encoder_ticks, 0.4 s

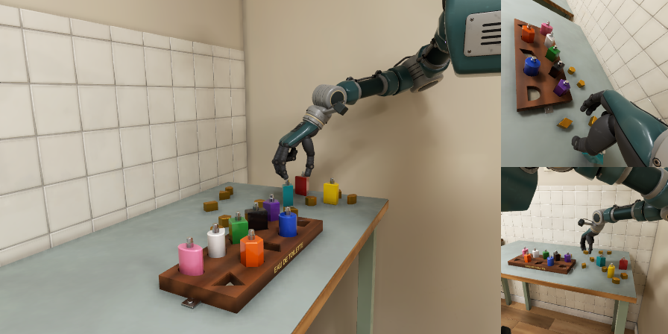R joints 46 63 -72 117 56 -44 13, 453 -142 119, -1 0 -100, 72 70 -1, 50, tips 15 14 124, 24 79 126, 6 79 125, -10 40 66, -21 39 60. Torso joints 845. Base. Camera 84 750 316, 49 -85 -18, -87 -49 -3
2572,2769,1233,3381,2682,1550,2193,50,15,14,124,24,79,126,6,79,125,-10,40,66,-21,39,60,845,0,0,2048

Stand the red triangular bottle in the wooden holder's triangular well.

2544,2862,1270,3325,2662,1600,2303,50,15,14,124,24,79,126,6,79,125,-10,41,65,-21,39,59,844,0,0,2048
